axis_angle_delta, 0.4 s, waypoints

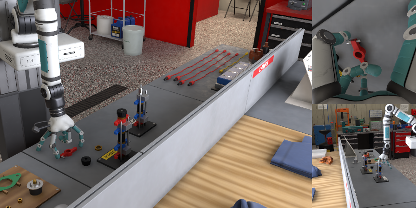R 436 -54 838, 24 4 -97, -46 89 -8, 140, tips 0 -59 146, 110 -36 131, 67 94 130, -35 48 147, 20 6 93. Camera 1576 -612 1670, -66 60 -44, 65 75 5

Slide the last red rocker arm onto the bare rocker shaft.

position: -0.1 0.0 -0.5; rotation: 0.14 -0.99 0.07 1.8; gripper: 12.5; thumb: 0.0 1.0 0.0; index: -0.4 0.2 0.4; middle: -0.1 -0.4 0.4; ring: 0.9 -1.2 0.0; little: 0.0 0.0 0.0
